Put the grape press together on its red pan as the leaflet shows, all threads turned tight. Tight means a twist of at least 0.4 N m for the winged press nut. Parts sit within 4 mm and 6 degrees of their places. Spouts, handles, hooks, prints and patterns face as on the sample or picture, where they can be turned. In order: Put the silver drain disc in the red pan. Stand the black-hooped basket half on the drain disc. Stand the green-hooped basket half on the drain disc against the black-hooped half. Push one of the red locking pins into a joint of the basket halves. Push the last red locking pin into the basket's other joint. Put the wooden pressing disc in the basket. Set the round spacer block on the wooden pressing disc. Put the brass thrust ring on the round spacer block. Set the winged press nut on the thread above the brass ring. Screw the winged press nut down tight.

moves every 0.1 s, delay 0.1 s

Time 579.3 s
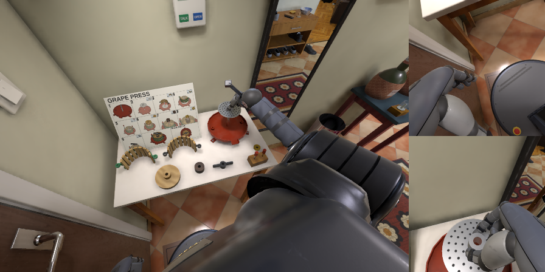C553 R530641401457588520541500591010t515529624i515564625m506545563r490543556l478542551e580611302 L447671235536587468545453424096t515512623i521394624m504394625r487393622l472396602e459621155 E461553

R498513500
R498514500
R498517499
R498523499
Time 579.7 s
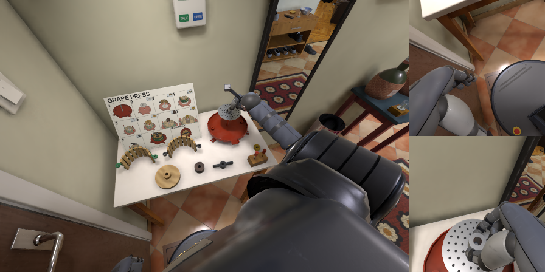C553 R530646401457588520541500591010t515529624i515564625m506545563r490543556l478542551e579613301 L447671235536587468545453424096t515512623i521394624m504394625r487393622l472396602e459621155 E461553

R498530500500500500500
R497533500e504502492
R497535500e503501493
R498534500
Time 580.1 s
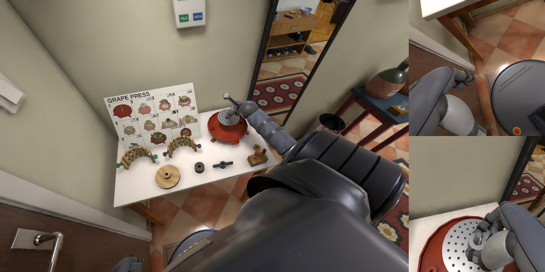C553 R530657401457588520541499591010t515529624i515564625m506545563r490543556l478542551e576616298 L447671235536587468545453424096t515512623i521394624m504394625r487393622l472396602e459621155 E461553

R498532499
R498525499
R498518499
R498512500
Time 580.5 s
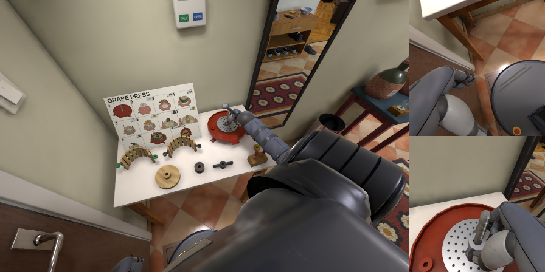C553 R530670401457588520541500591010t515529624i515564625m506545563r490543556l478542551e572620297 L447671235536587468545453424096t515512623i521394624m504394625r487393622l472396602e459621155 E461553

R498509499
hold
hold
R498502500t502515496i502486496
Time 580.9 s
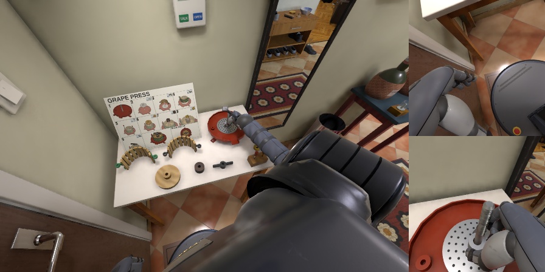C553 R530673401457588520542499591010t515529624i515564625m506545563r490543556l478542551e570621296 L447671235536587468545453424096t515512623i521394624m504394625r487393622l472396602e459621155 E461553

R498501500t501505499i501495499
Rt500499500i500501500
R498500499t500498500i500502500
R500496499t500497500i500503500
R501491498t500496500i500503500
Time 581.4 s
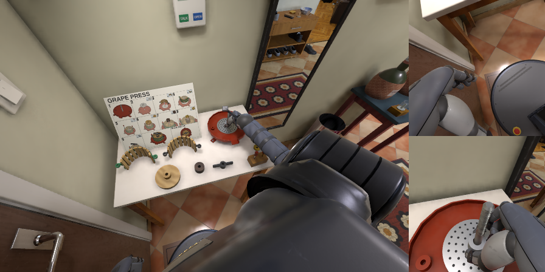C553 R530672401457588520542499591014t515526624i515566625m506545563r490543556l478542551e570621296 L447671235536587468545453424096t515512623i521394624m504394625r487393622l472396602e459621155 E461553

R504482497499499499500t500493500i500508500m500499505r500498503l500498504
R507473496498497498500m500498507r500497504l500499503
R510462497497494497500m500498507r500500505l501498505e542466509
R510456497496491496500m500500506r500499504l500500503
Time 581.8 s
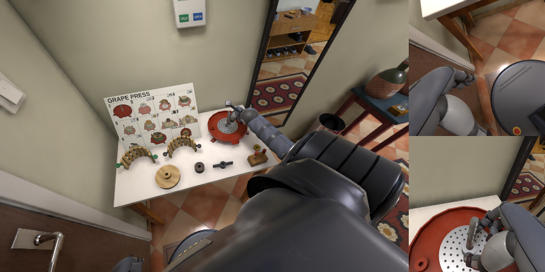C553 R533662400458589518539500592024t514520624i515574625m506543569r490541559l478540554e576617297 L447671235536587468545453424096t515512623i521394624m504394625r487393622l472396602e459621155 E461553

R503453495494489494500m500501504r500500502l500500503
R493457493493487493500r500500502l500500502
R476469490493486492500m500500501r500500502
R460484486493486492500m500500501r500499503l501500501
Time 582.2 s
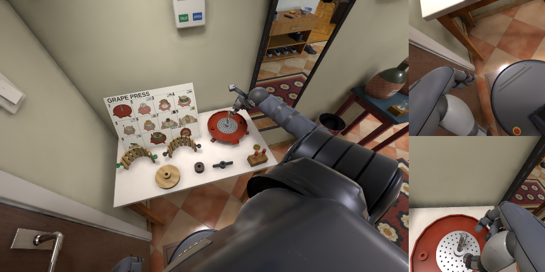C553 R534643397465594504524504597025t514519624i515575625m506544573r490541563l478540558e589602305 L447671235536587468545453424096t515512623i521394624m504394625r487393622l472396602e459621155 E461553

R450497485494487493500r500500502l501500501
R446505485495488493500r500500502
R446509486495490494500r500500501l500499501
R446511485496490494500
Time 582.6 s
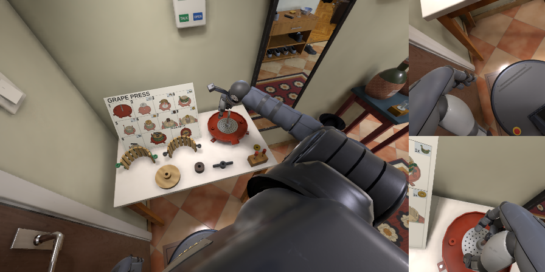C553 R514641389476597491506510599025t514519624i515575625m506543574r490540566l479540559e583599316 L447671235536587468545453424096t515512623i521394624m504394625r487393622l472396602e459621155 E461553

R447513485497490494500
R448514485497490493500
R448515485497490493500
R448516485497490493500
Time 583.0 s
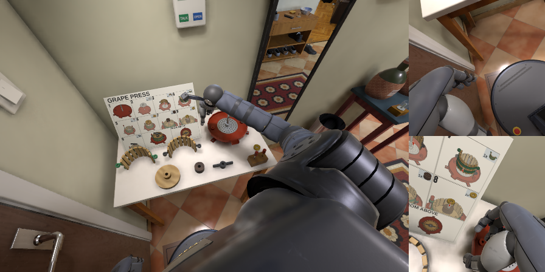C553 R490646382489598483490516598025t514519624i515575625m506543574r490540566l478539560e560608324 L447671235536587468545453424096t515512623i521394624m504394625r487393622l472396602e459621155 E461553

R450519486497491493500
R453521486498491494500
R461522488498492495500
R469520490499493495500
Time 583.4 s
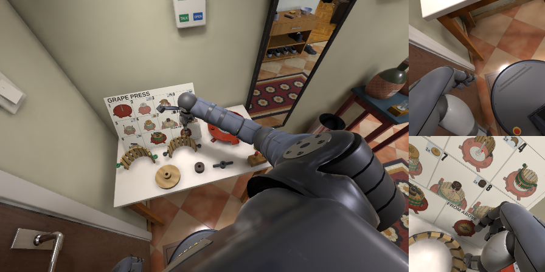C553 R473653376500598479480520596025t515519624i515575625m506543574r490540566l478539560e546611326 L447671235536587468545453424096t515512623i521394624m504394625r487393622l472396602e459621155 E461553

R479515494499495497500
R488511497
R496506499500499500500
R501503500
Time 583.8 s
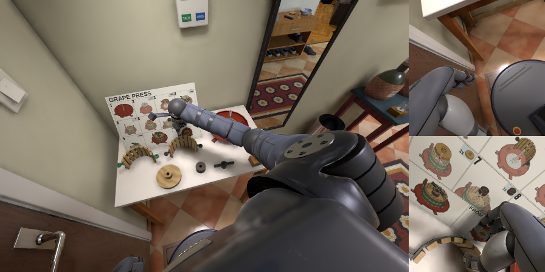C553 R468658374506597478475522594025t515519624i515575625m506543574r490540566l478539560e541612325 L450671235537587468545453424096t515512623i521394624m504394625r487393622l472396602e464621155 E461553

R503501501500500500500
hold
R504502501t501504500i500496500
R505504501t501505500i500495500
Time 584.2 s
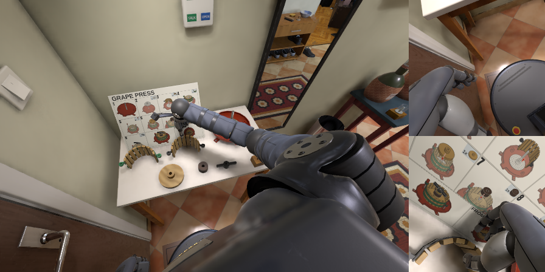C553 R473658374506597478475523594025t515519624i515575625m506543574r490540566l478539560e549612326 L454671236537587468544453424096t515512623i521394624m504394625r487393622l472396602e470621156 E461553

R503507501t500505500i500495500
R500513500t500504500i500495500
R497518499t500504500i500495500
R495520499t500504500i500495500
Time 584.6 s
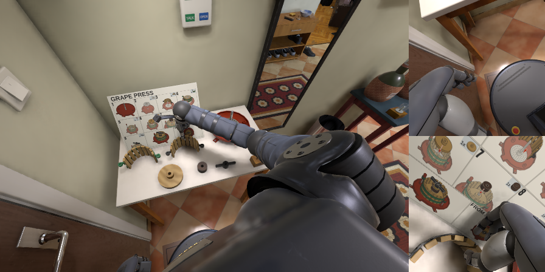C553 R472662374505597478475522594016t515525624i515568626m506543574r490540566l478539560e547613325 L454671236536587468545453424096t515512623i521394624m504394625r487393622l472396602e468620156 E461553

R494519499t500504500i500495500
R495516500t500505500i500494500e504500500
R495511500t500505500i501494500
R495506500t500504500i501494500
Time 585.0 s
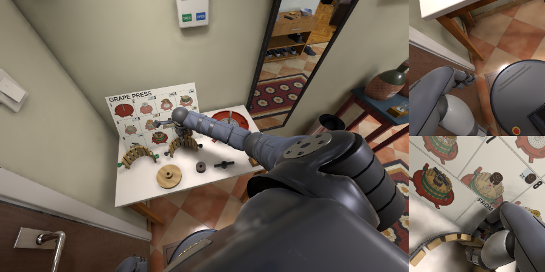C553 R469669374506597478475523594007t515530625i515561626m506543574r490540566l478539560e541614323 L450671235536587468545453424096t515512623i521394624m504394625r487393622l472396602e464621155 E461553

Rt500505500i501494500
Rt500505500i499500500
Rt500502499i500497499
Rt500507498i501491497m500500499r500500499l500500499
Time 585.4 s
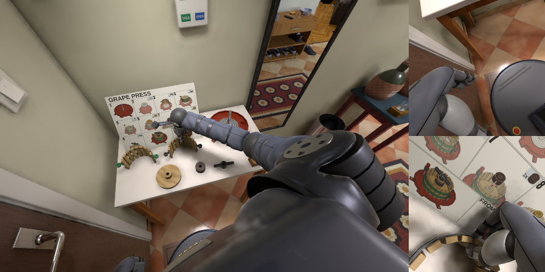C553 R467669373506597478475522594002t515534625i516558626m506544574r490540566l478539560e539614323 L449671235536587468545453424096t515512623i521394624m504394625r487393622l472396602e462621155 E461553

Rt501512496i502485495m500500497r500500497l501500497
R499502501t502514495i503485494
Rt502515495i503485495m500500497r500500497l501501497
Rm500500497r500500497
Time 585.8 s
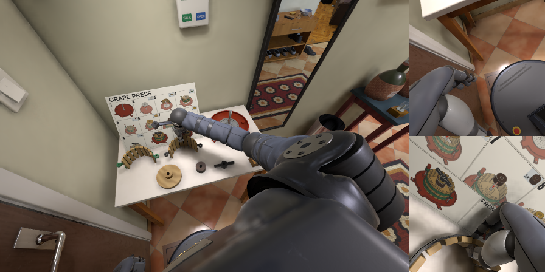C553 R468669373506597478475522594001t515534624i516556625m506544571r490540563l479539557e540614323 L450671235536587468545453424096t515512623i521394624m504394625r487393622l472396602e464621155 E461553

Rm500500497r500500497l500500498
R502502501m500500497r500500497l500500498
R504501501
R505501501t502515495m500500497r500501497l500501498
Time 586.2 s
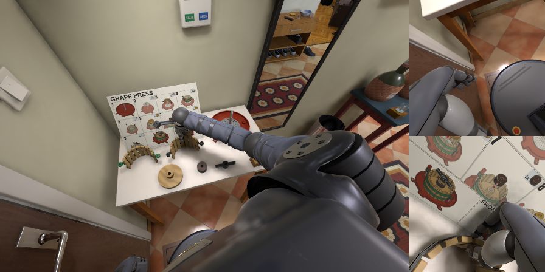C553 R471669374506597478475522594000t515534624i518556626m506544568r490540560l479540554e545614324 L453671235537587468545453424096t515512623i521394624m504394625r487393622l472396602e467621156 E461553

hold
R503502501m500500497l500501498
Rm500501498r499501499
hold
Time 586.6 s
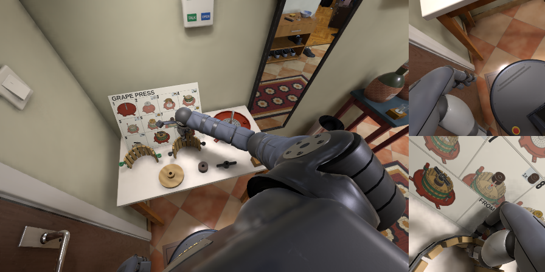C553 R474669374506597478475522594000t515534624i518556626m506544564r490541557l478541552e549614324 L455671236536587468545453424096t515512623i521394624m504394625r487393622l472396602e470620156 E461553

R500500500
R498495500m500501499r500501499l500501499
R497486500
R496474501
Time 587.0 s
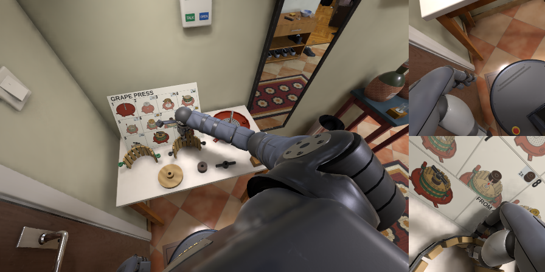C553 R473667374506597478475522594001t515534624i518556626m506545563r490542556l478542551e548614324 L454671236536587468545453424096t515512623i521394624m504394625r487393622l472396602e469620156 E461553

R497462500500501500500
R497453500
R499448502500501499500
R503446505499501499500t503515495i501485494r500501500
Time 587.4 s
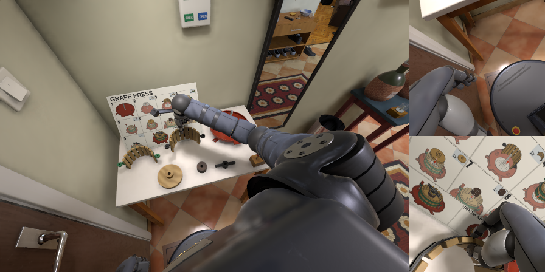C553 R472650374505598479476522595001t515534624i518556626m506546563r490542556l478542551e547611327 L452671235536587468545453424096t515512623i521394624m504394625r487393622l472396602e467621156 E461553

R511450511499502500500
R521459519
R531469526500501499500e526479512
R539480532500501499500e531479509
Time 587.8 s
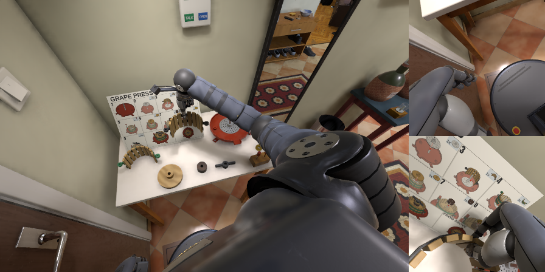C553 R479629380505598478478522595001t516534624i516556626m506546563r490543556l478542551e549604333 L452671235536587468545453424096t515512623i521394624m504394625r487393622l472396602e467621156 E461553

R543490534499502500500
R544496535
R545498535500501500500
R545498535
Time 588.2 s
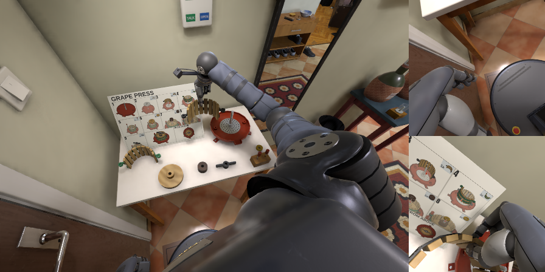C553 R499625395504597478480523595001t516534624i516556626m506546563r490543556l478542551e562597335 L454671236536587468545453424096t515512623i521394624m504394625r487393622l472396602e469621156 E461553

R543500535500502500500
R541505534
R537512533501502499500
R533522531501502499500
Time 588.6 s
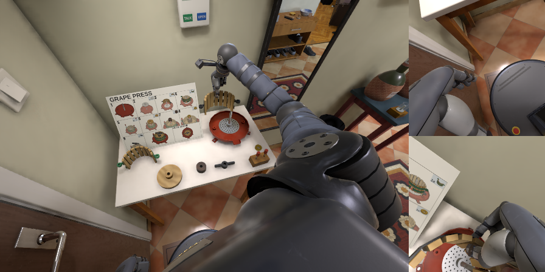C553 R516626409503597477482523596001t516534624i516556626m506546563r490543556l478542551e565592336 L451671235536588468545453424096t515512623i521394624m504394625r487393622l472396602e465621155 E461553

R525532525
R514542518500501499500
R505547511501502498500
R501546505
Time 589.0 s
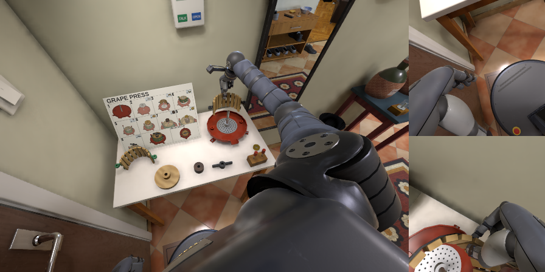C553 R525643419503597478484523596001t516534624i516556626m506546563r490543556l478542551e559594335 L447671235536587468545453424096t515512623i521394624m504394625r487393622l472396602e459621155 E461553

R501538502
R501527501500501500500
R501516500
R500508499
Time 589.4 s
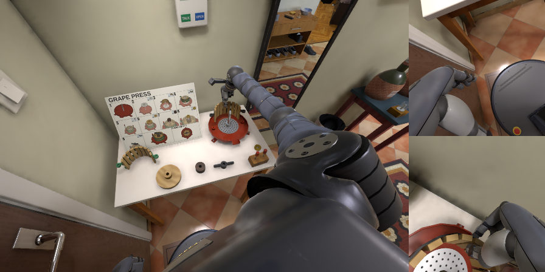C553 R527654420503597478486523596001t516534624i516556626m506546563r490543556l478542551e558597334 L448671235536587468545453424096t515512623i521394624m504394625r487393622l472396602e461621155 E461553

hold
hold
hold
hold
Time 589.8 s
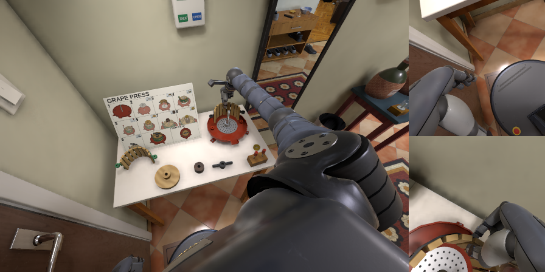C553 R526655420503598478485522596001t516534624i516556626m506546563r490543556l478542551e555597334 L447671235536587468545453424096t515512623i521394624m504394625r487393622l472396602e458621155 E461553

hold
R498501500
R497501500
R495500499t501514495
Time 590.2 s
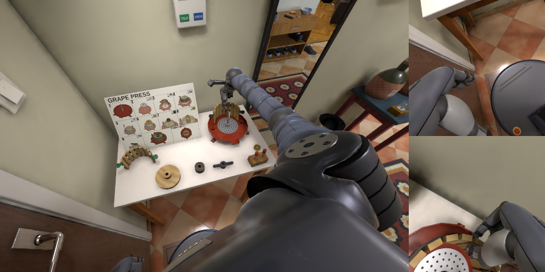C553 R526655420503598478486522596001t516534624i516556626m506546563r490543556l478542551e556597334 L447671235536587468545453424096t515512623i521394624m504394625r487393622l472396602e459621155 E461553

hold
hold
hold
hold
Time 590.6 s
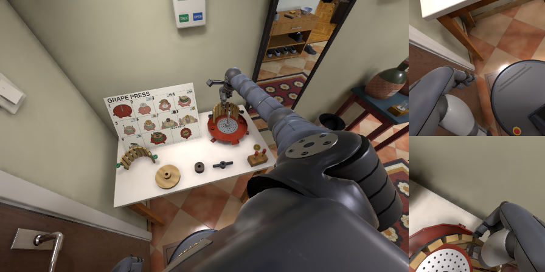C553 R525655420503598478486522596001t516534624i516556626m506546563r490543556l478542551e556598334 L447671235536587468545453424096t515512623i521394624m504394625r487393622l472396602e459621155 E461553

R500504499501498500500
R500507498502497501500
R500511497503495501500
R499512497504494501500
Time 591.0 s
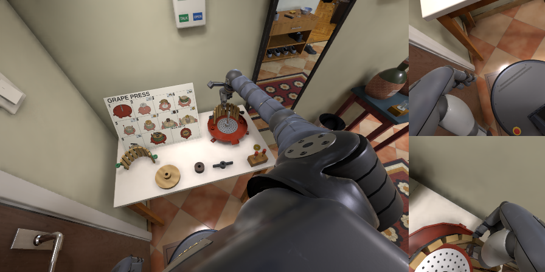C553 R525657419503598481482520596001t516534624i516556626m506546563r490543556l478542551e557598333 L447671235536587468545453424096t515512623i521394624m504394625r487393622l472396602e459621155 E461553

R500512496503496500500
R500510497501498500500
R498507498500499500500
R497506499
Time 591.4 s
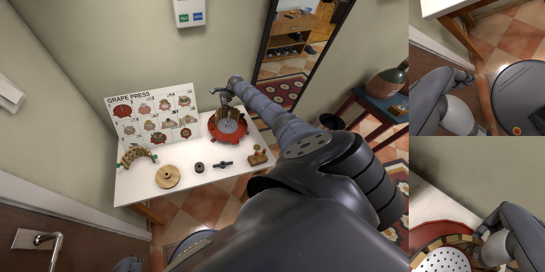C553 R526661418503599484477516596001t516534624i516556626m506546563r490543556l478542551e559600331 L447671235536587468545453424096t515512623i521394624m504394625r487393622l472396602e459621155 E461553

R498504499
hold
hold
hold
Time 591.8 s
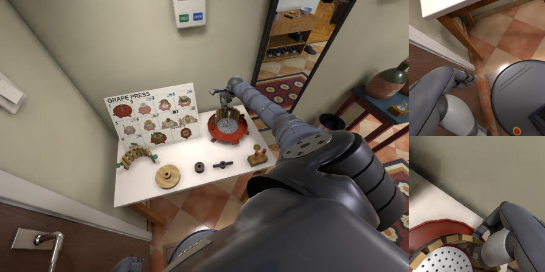C553 R526661418503599485477516596001t516534624i516555626m506546563r490543556l478542551e559601331 L447671235536587468545453424096t515512623i521394624m504394625r487393622l472396602e459621155 E461553

hold
hold
Rt500507498i501492497
Rt500499500i500499500
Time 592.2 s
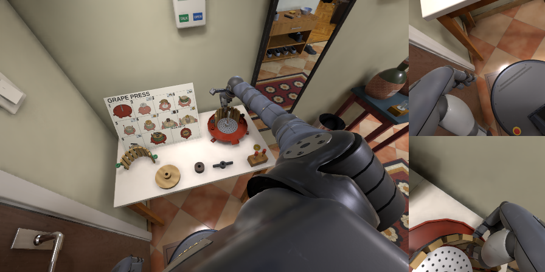C553 R526661418503599484477516596001t516534624i516555626m506546563r490543556l478542551e559601331 L447671235536587468545453424096t515512623i521394624m504394625r487393622l472396602e459621155 E461553

Rt500499500i500502500
Rt500498500i499503500
Rt500497500i499504500
Rt500493500i499510500m500500502r500499502l500499501
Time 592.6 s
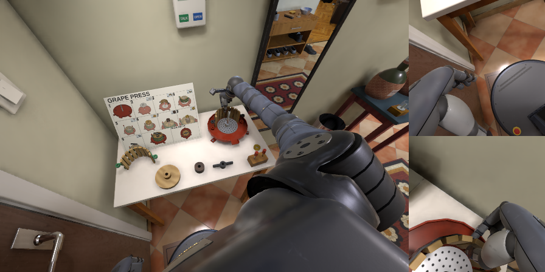C553 R526662418503599484477516596006t515531624i516558626m507546563r490543556l478542551e559601331 L447671235536587468545453424096t515512623i521394624m504394625r487393622l472396602e459621155 E461553

Rt500485500i499517500m500498506r500500504l501498505
Rt500490500m500499504r500499504l500499504
Rm500499506r500497504l501498504
Rm500500506r500498504l501499504
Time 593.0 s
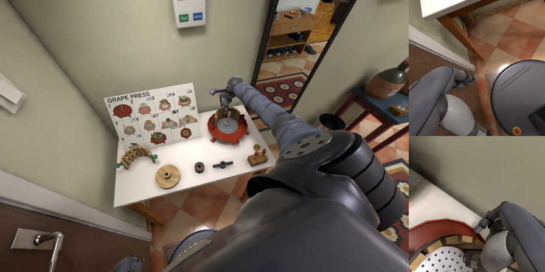C553 R526662418503599484477516596025t515519624i515574626m507544567r490542560l478540555e559601331 L447671235536587468545453424096t515512623i521394624m504394625r487393622l472396602e459621155 E461553

Rr500498503l501499504
R498502500m500500503r500500502
R498499500r500500502
R498494499l500500501
